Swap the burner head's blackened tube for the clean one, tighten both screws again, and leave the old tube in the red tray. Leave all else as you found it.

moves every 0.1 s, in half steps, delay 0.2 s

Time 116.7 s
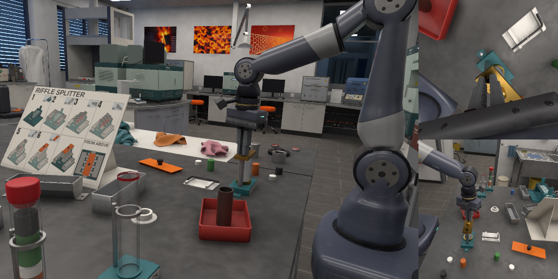C512 R526552453500600501439499579009e595455421

R500500500499620502500
R499500502499620502500
R499500502499620502500
R499500502499620502500
R499500502499622502500
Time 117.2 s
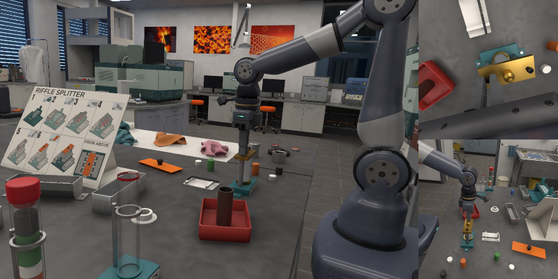C512 R526553453500600501554499584009e594455421

R499500502501622502500
R499500502501620502500
R499500502499620502500
R501500502499620502500
R501500502499622502500
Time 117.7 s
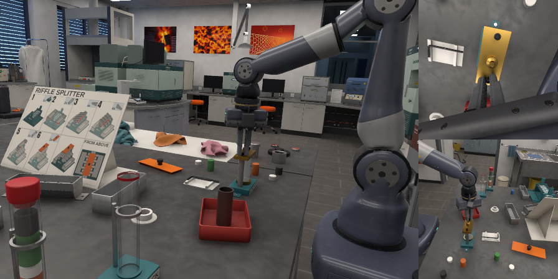C512 R526553453500600501600500499009e594455421

R501500502499622502500
R501500502500620500500
R501500502502620501500
R501500502502620501500
R501500502500604500510
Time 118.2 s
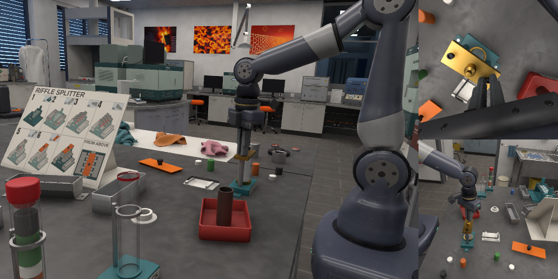C512 R526553453500600500532500405009e594455421

R502500501500520500500
R502500501500430500507
R502498501500388500500
R502498501500380500500
R502500501500380500500
